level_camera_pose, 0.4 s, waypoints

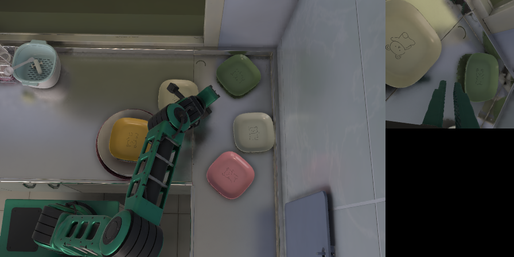R 62 1295 452, 29 84 46, 73 -51 47, 15. Camera 2217, 0 97 26, 100 0 0
R515824363529584546573449547015

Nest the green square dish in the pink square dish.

R522831374537588529570453554015
